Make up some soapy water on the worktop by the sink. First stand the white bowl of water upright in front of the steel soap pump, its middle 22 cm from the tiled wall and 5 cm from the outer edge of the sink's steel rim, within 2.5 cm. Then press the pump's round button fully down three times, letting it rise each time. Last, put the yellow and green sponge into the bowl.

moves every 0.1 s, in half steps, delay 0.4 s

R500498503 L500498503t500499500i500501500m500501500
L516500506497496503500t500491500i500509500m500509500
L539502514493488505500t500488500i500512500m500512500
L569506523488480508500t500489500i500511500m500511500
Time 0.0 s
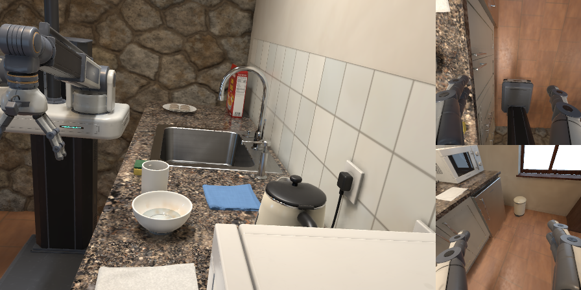C518 R309584447543549424412503452126t500425646i512574647m488574647e287557517 L398583447500600501400500490126t500575645i512426647m488426647e396528471

L590508529485474510500t500491500i500511500m500511500
L603512533482472513500t500493500i500511500m500511500
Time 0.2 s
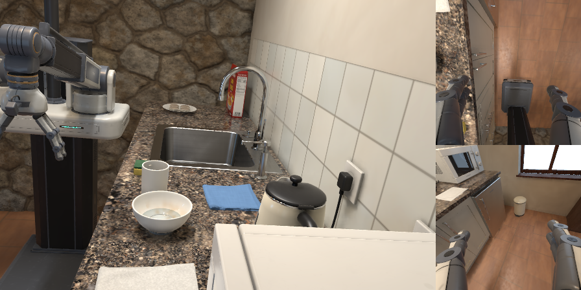C518 R309584447543549424412503452126t500425646i512574647m488574647e287557518 L398583447500600501400500490126t500574646i512427647m488427647e396528471

L606512533482470513500t500494500i500511500m500511500
L606512533484470515500t500494500i500511500m500511500
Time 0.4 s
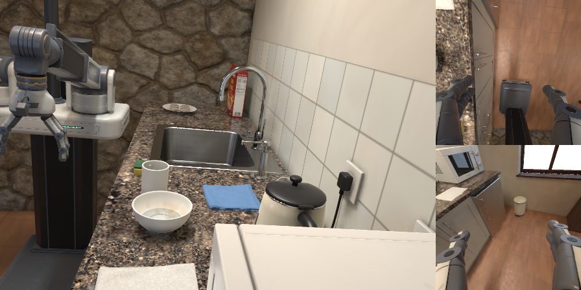C518 R309584447543549425412503452126t500425646i512574647m488574647e287557518 L403584449498600498401498485113t500566646i512436647m488436647e400528473

L604512531485470516500t500494500i500511500m500511500
L604514531485472516500t500493500i500511500m500511500
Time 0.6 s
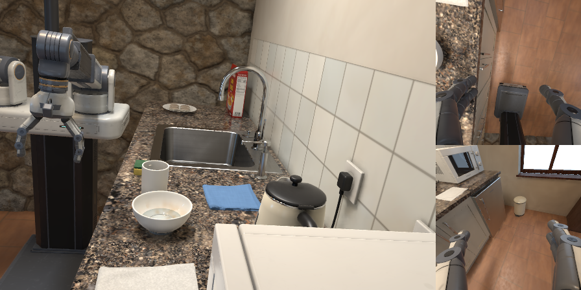C518 R309584447543549425412503452126t500425646i512574647m488574647e287557518 L413585451494600492403492476103t500561646i512441647m488441647e408529479

L605514534485472516500t500492500i500511500m500511500
L605512534485472519500t500491500i500512500m500512500
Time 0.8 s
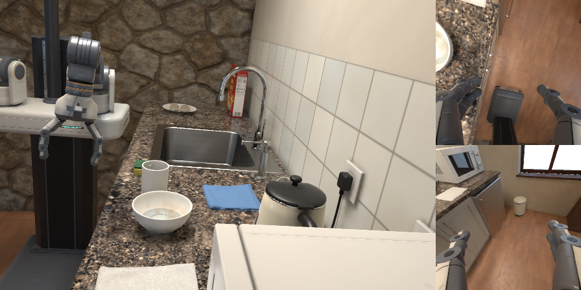C518 R309584447543549424412503452126t500425646i512574647m488574647e287557518 L424586454491598485407486467092t500557646i512448647m488448647e419531486

L603512533487472520500t500491500i500505500m500505500
L603512533487472520500t500491500i500505500m500505500
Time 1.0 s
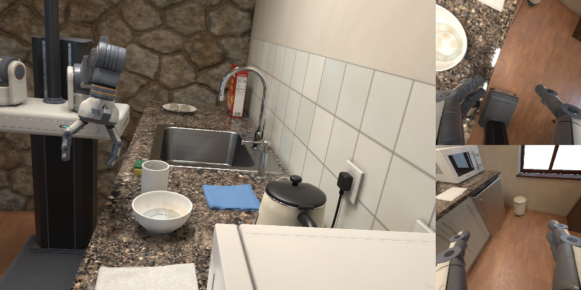C518 R309584447543549425412503452126t500425646i512574647m488574647e287557518 L437588458486596477413477456080t500553646i512456647m488456647e435535494

L604512531487472520500t500491500i500504500m500504500
L606514533488474522500t500500499i500502500m500502500
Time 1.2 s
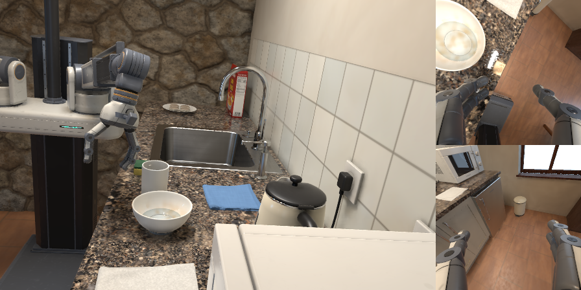C518 R309584447543549425412503452126t500425646i512574647m488574647e287557518 L445589460483595472418471451072t500549646i512460647m488460647e440536497

L604516531490474523500t500490498i500510498m500510498
L597516530490476523500t500496500i500501500m500501500
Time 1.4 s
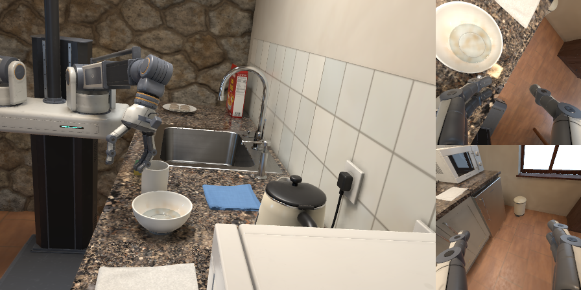C518 R309584447543549425412503452126t500425646i512574647m488574647e287557518 L455591463479592466425462445062t500544646i512465647m488465647e451538503

L587520526491478522500t500495500
L564526516491482519500t500494500i500502500m500502500
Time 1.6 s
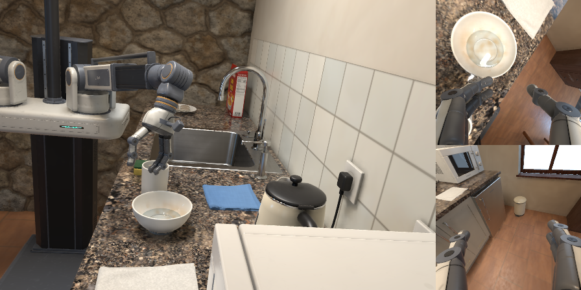C518 R309584447543549425412503452126t500425646i512574647m488574647e287557518 L468593467475587458437453439054t500538646i512467647m488467647e467543511

L537534504494486516500t500499500i500498500m500498500
L513526498496492510500i500499500m500499500
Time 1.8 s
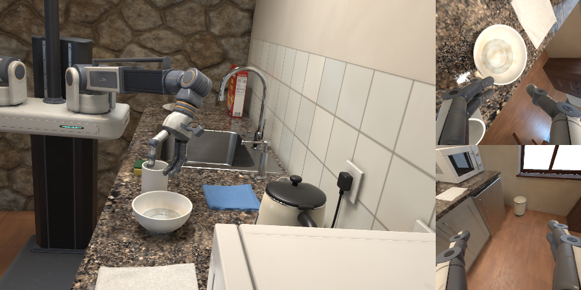C518 R309584447543549425412503452126t500425646i512574647m488574647e287557518 L476594469472585454444447436049t500536645i512470646m488470646e472544513

L501512499
L499500501t500501500
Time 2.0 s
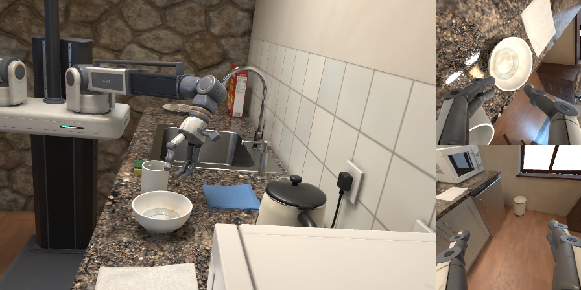C518 R309584447543549424412503452126t500425646i512574647m488574647e287557518 L485596471470581449453441434047t500534645i512469647m488469647e482548518

hold
hold
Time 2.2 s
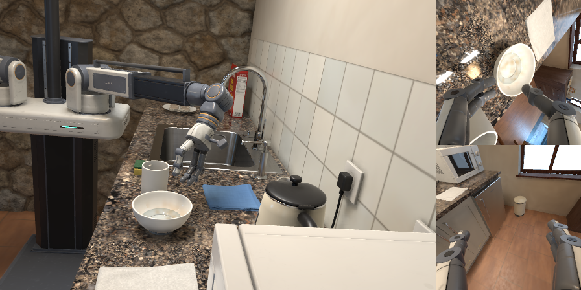C518 R309584447543550424412503452126t500425646i512574647m488574647e287557518 L488601471467578446460437434045t500532645i512470647m488470647e488554520

hold
hold
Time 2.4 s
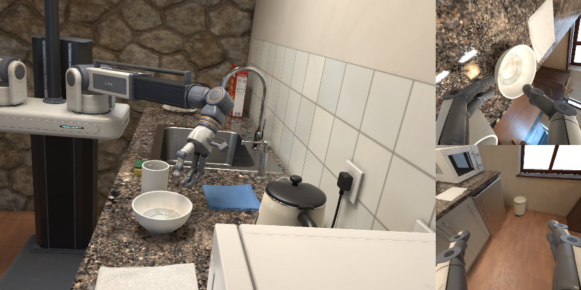C518 R309584447543549424412503452126t500425646i512574647m488574647e287557518 L488601471467578446460437434047t500533645i512469647m488469647e488555520

L499494501
L497494503
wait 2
L499500499i500501500m500501500
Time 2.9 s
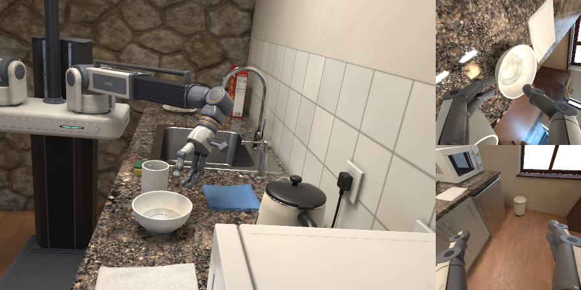C518 R309584447543549424412503452126t500425646i512574647m488574647e287557518 L488601471467578446460437434047t500533645i512469647m488469647e488555520

L497518494t500495500i500505500m500505500
L495538490
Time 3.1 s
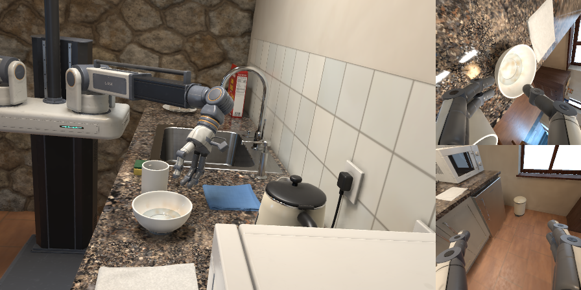C518 R309584447543549424412503452126t500425646i512574647m488574647e287557518 L488601471467578446460437434047t500533645i512469647m488469647e488554520

L495552487i500505500m500505500
L495554487t500495500i500505500m500505500
L494548492t500495500i500505500m500505500
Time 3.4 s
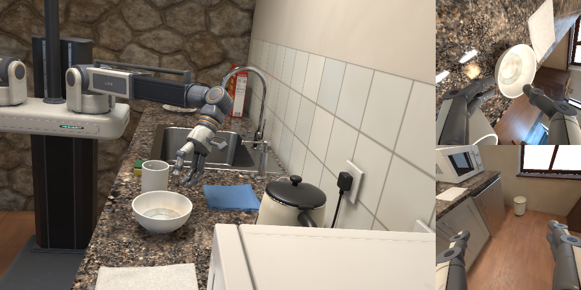C518 R309584447543549424412503452126t500425646i512574647m488574647e287557518 L488601471467578446460437434047t500533645i512469647m488469647e488554520

L494538495i500505500m500505500
L496526496t500495500i500505500m500505500
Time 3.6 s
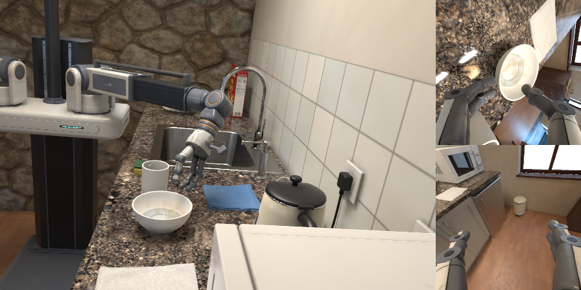C518 R309584447543549424412503452126t500425646i512574647m488574647e287557518 L487605470467578446460437434041t500530645i512472647m488472647e488558519

L497516497t500495500i500505500m500505500
Li500505500m500505500
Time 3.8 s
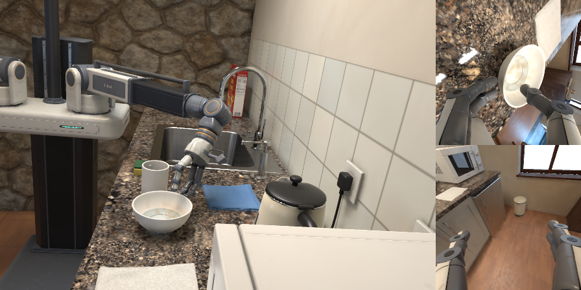C518 R309584447543550424412503452126t500425646i512574647m488574647e287557518 L487611468467578446460437434036t500528645i512474647m488474647e487563518

L499502501t500496500i500505500m500505500
Lt500496500i500505500m500505500
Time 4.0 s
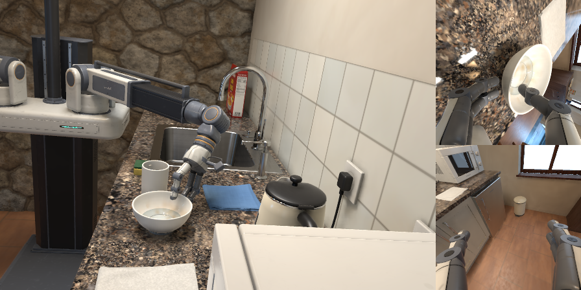C518 R309584447543549424412503452126t500425646i512574647m488574647e287557518 L486616468467578446460437434029t500524645i512478647m488478647e487567517

Lt500496500i500505500m500505500
Lt500496500i500505500m500505500
